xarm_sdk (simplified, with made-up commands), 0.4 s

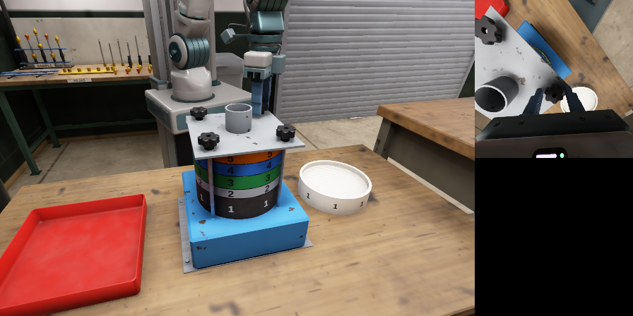R 495 -23 271, 0 0 -100, -54 84 0, 45. Base. Camera 943 -386 461, -72 48 -50, 55 83 1
arm.set_servo_cartesian([495.4, -22.9, 271.4, -179.8, -0.1, -147.5])
arm.set_gripper_position(347)
base.move(0.0, 0.0, 0.0)

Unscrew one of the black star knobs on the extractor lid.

arm.set_servo_cartesian([495.7, -23.4, 271.3, -179.7, -0.2, -149.9])
arm.set_gripper_position(0)
